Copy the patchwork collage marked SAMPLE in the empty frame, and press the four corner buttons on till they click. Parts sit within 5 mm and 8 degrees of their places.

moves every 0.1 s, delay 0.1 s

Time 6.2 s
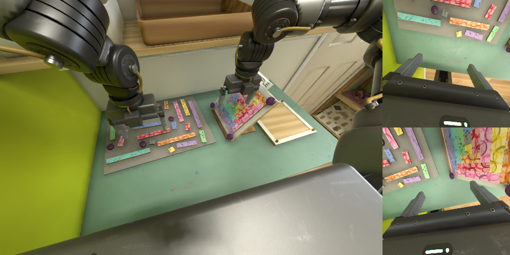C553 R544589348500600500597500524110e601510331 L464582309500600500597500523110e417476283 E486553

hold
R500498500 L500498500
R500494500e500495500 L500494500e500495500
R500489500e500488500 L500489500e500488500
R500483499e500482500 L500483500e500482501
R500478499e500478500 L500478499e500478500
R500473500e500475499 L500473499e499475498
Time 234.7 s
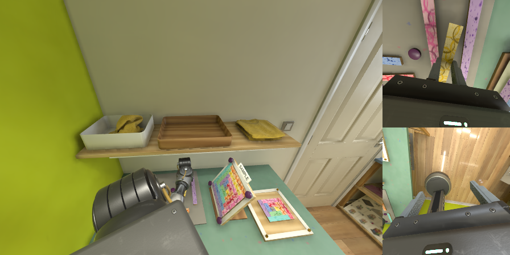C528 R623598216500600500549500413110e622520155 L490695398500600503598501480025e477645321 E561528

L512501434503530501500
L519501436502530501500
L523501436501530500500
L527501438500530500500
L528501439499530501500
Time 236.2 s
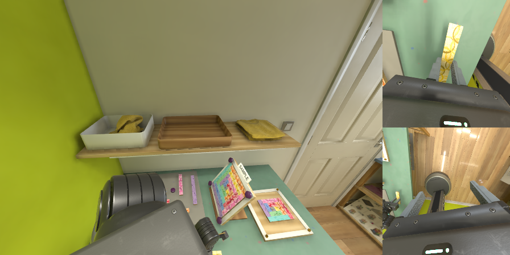C528 R623598216500600500549500413110e622520156 L516695308501600501500501400025e447646271 E561528

L502500491
hold
L500500500
hold
hold
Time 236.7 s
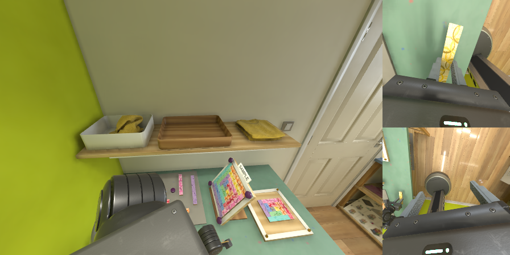C528 R623599216500600500549500413110e622521155 L517695303500600500499500400025e446646272 E561528

B503500498
B511500491
B524500480
B537499469
R506503501 B548498460
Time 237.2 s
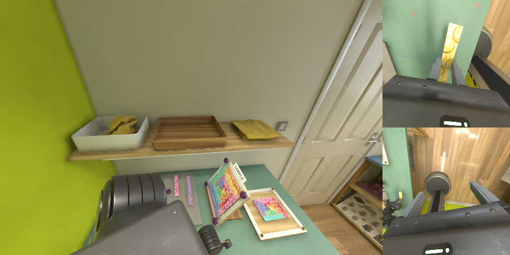C528 R623598216501600500549500413110e623521157 L518695304501600501499501400025e446646271 E561528

L505501501 B557498453
B564497449
B568497444
R500500499 B568496443
B567497445
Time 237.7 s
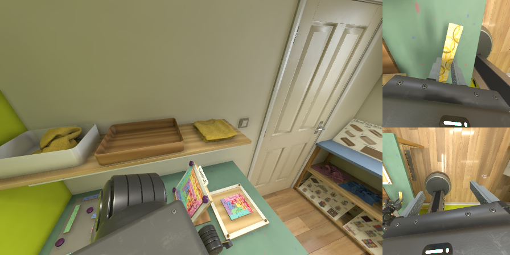C528 R623599215500600500549500413110e620521156 L517695303500600500499500400025e442646269 E561528

B562497449
B555498455
B546498462
R497498499 B535499473
L497499499 B522499483
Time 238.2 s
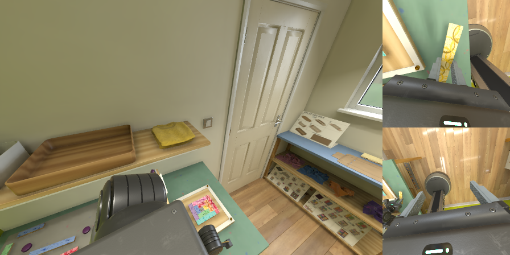C528 R622599215500600500549500413110e620521155 L516696303500600500499500400025e443646270 E561528

R496498500 L496499499
hold
hold
hold
hold
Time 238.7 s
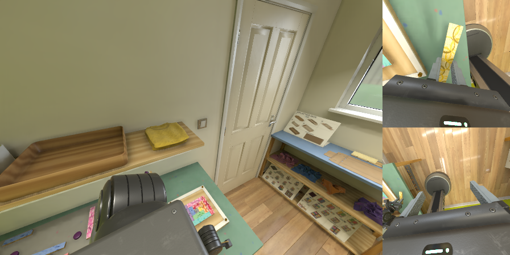C528 R623598216500600500549500413110e623521156 L517695303500600500499500400025e447646272 E561528

hold
hold
hold
hold
hold
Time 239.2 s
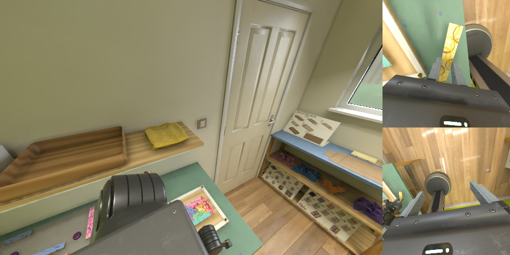C528 R623599216500600500549500413110e622521156 L517695303500600500499500400025e446646272 E561528

L500500501
L499500507500499499500
L498499516501497499500
L495499529501493498500
L492499541502489498500
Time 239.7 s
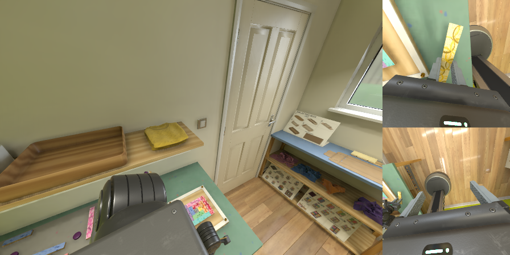C528 R623599216500600500549500413110e622521156 L516695307501600501501501400025e446646270 E561528

L490500549502486498500
L490499552503485499500
L490500552502486499500
L490500550502487499500
L492499544502489500500
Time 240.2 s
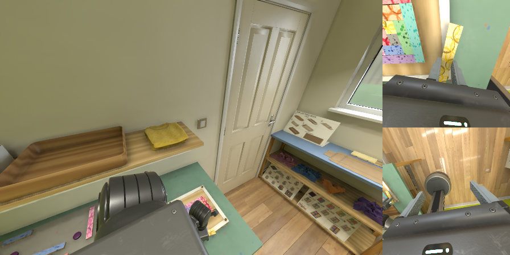C528 R623599216500600500549500413110e622521155 L511695331504600504524502403025e457649270 E561528

L493499537503491500500
L495499526
L496500518500498500500
L498499509
hold
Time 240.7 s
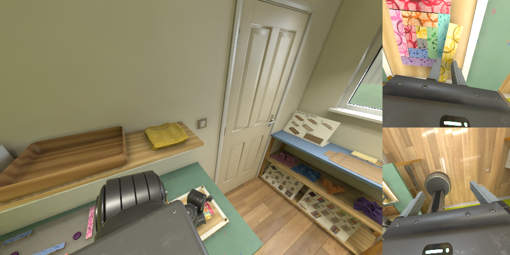C528 R623599216500600500549500413110e622521155 L509695346504600506534504406025e464650277 E561528

hold
hold
B501500500
B510500500
B525500501
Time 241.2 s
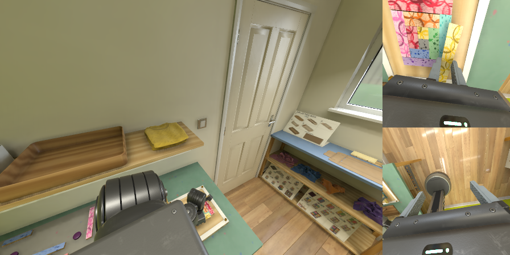C528 R623598216500600500549500413110e622521156 L509695346504600506534504406025e465651278 E561528

B539500504
B545501509
B541501508
B527501506
hold
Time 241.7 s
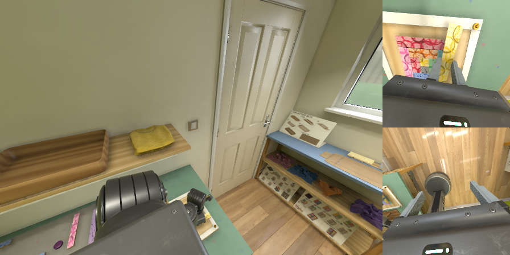C528 R622599215499600500549500413110e618520153 L507695345503600505534504406025e461650276 E561528

hold
hold
hold
hold
hold
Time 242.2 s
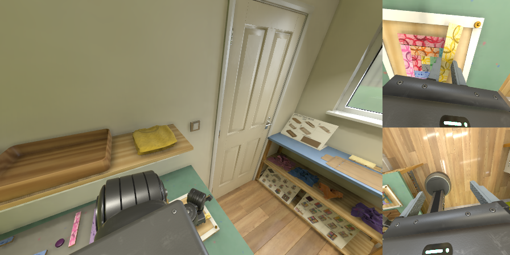C528 R623598216501600500549500413110e624521157 L510695347504600506534504406025e467651280 E561528

hold
hold
hold
hold
L497500507 B500500500
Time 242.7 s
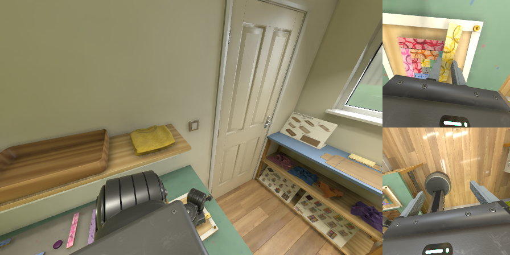C528 R623598216500600500549500413110e623521156 L509695346504600506534504406025e466651279 E561528

L494501516501499500500
L486501522501497500500
L475500522501496500500
L461499516499495501500
L452500508497495502500
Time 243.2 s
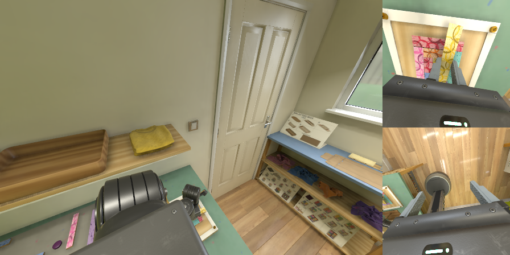C528 R623599216500600500549500413110e621521155 L501695354504600507538505407025e467651280 E561528

L453500505495495503500
L461500508495495502500
L475500519497496502500
L487501529499496501500
L497501534500497501500
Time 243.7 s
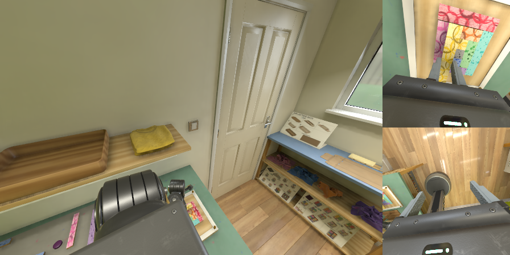C528 R623599216500600500549500413110e622521156 L483695360501600500545500411025e469651283 E561528

L503502533500497500500
L505505524
L504506515
L502505507
hold
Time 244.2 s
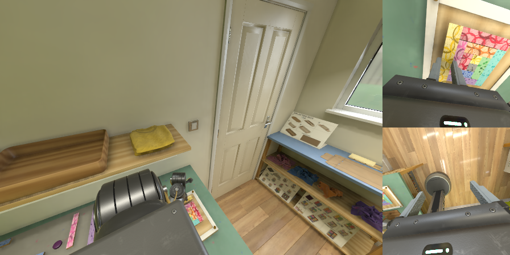C528 R623599216500600500549500413110e622521155 L484697372500600500548500412025e471651296 E561528

hold
hold
hold
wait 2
L499501499
L499503500
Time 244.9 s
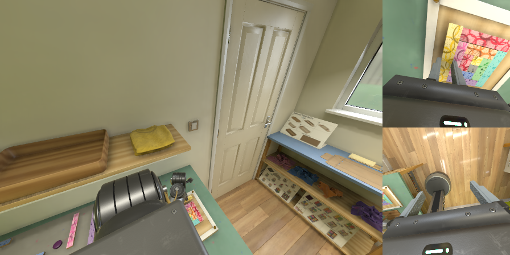C528 R623599216500600500549500413110e622521155 L484698373500600500548500412025e472651296 E561528

L499507500
L500509500
L500508500
L501506500
L501504499
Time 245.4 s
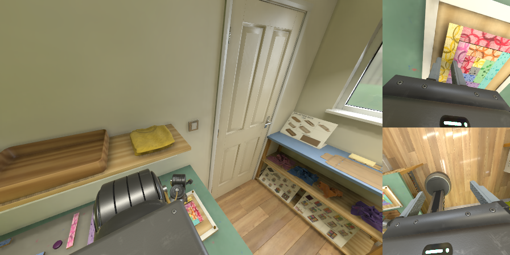C528 R623599216500600500549500413110e622521155 L484701373500600500548500412025e472651296 E561528

hold
L500500499
hold
L500500499
L500500499500500500510
L500500499500500500506
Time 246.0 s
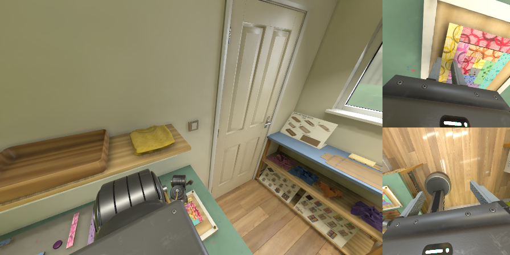C528 R623599216500600500549500413110e622521155 L484702372500600500548500412025e473651295 E561528

hold
hold
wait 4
L501493499
L503487496
L509483485501502500500
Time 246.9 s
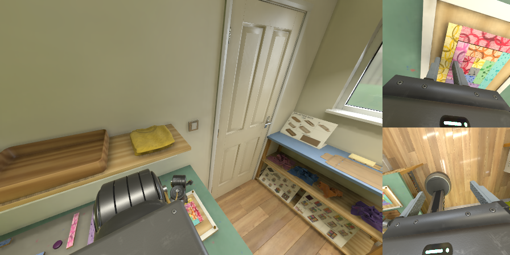C528 R623599216500600500549500413110e622521155 L484701372500600500548500412031e472651295 E561528

L517484473502505500504
L526489463502510500500
L533495460502514499500
L543499465502516499500
L549500476503517498500
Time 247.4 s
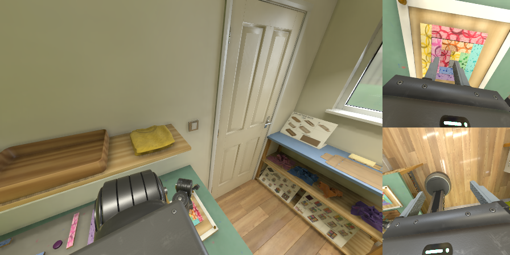C528 R623599216500600500549500413110e622521156 L494695359501600503537503407035e469651284 E561528

L554500485503517498500
L557500491502517498500
L558500495501516499500
L557500495500516499500
L555499488499517499500
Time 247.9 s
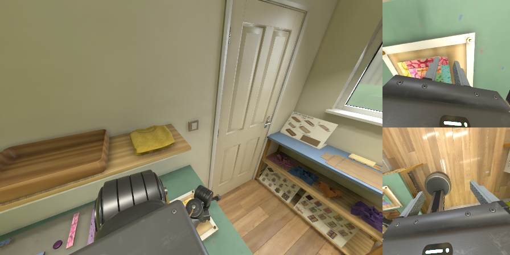C528 R623599216500600500549500413110e622521155 L520695350504600507509506401035e471651286 E561528

L551499479499517499500
L539499466499516499500
L527500456500516499500
L514500450500515499500
L505500449500514499500
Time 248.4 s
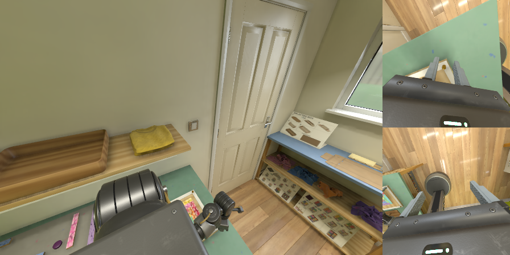C528 R623599216500600500549500413110e621521155 L542695337506600504481506402035e477651288 E561528

L501500455499511499500
L501500463499506499500
L501500474499502500500
L500500483499501501500
L499501492
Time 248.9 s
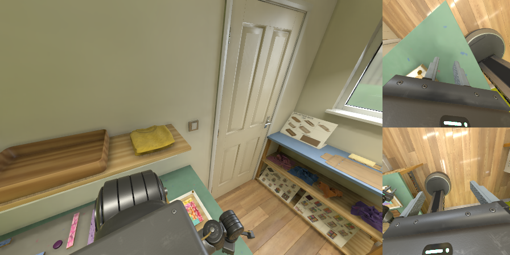C528 R623599216500600500549500413110e622521156 L544695318508600503466506406035e470651283 E561528

hold
hold
hold
B498500501
B492500503
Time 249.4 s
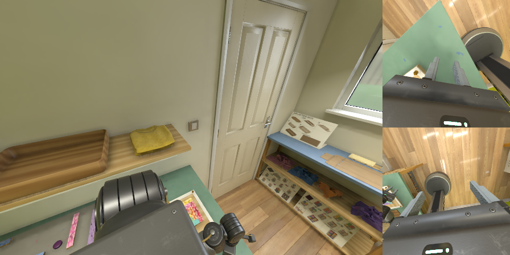C528 R623599216500600500549500413110e622521156 L543695315507600502466505406035e470651282 E561528

B483500507
B473500511
B464500515
B456499518
B448499521
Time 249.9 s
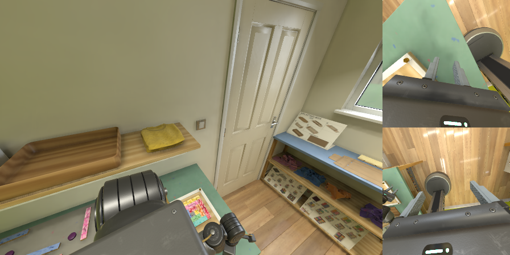C528 R623599216500600500549500413110e621521155 L543695315507600502466504406035e469651282 E561528

B441499523
B437499524
L499499499 B431498527
R498499499 B428498528
B426498528
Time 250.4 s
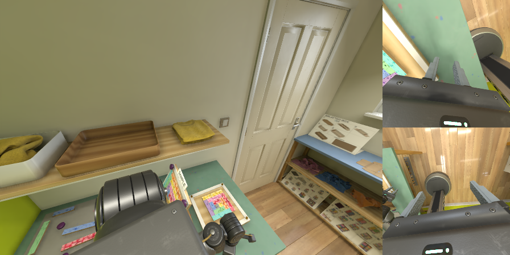C528 R623599216500600500549500413110e624521156 L543695315507600502466504406035e473651284 E561528

B427498528
B427498528
B428498528
B431498527
R500500500 B436498525
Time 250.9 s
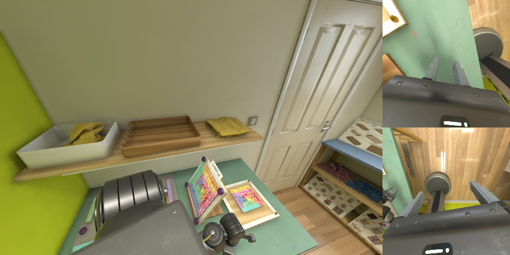C528 R623599216500600500549500413110e624521156 L543695315507600502466505406035e473651284 E561528

B441499522
B448499519
B456499517
R503501500 B464499515
B472499510
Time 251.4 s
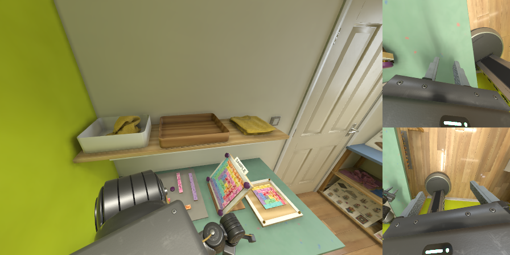C528 R623598216500600500549500413110e624521156 L544695315507600502466505406035e472651284 E561528

B481500506
hold
hold
hold
hold
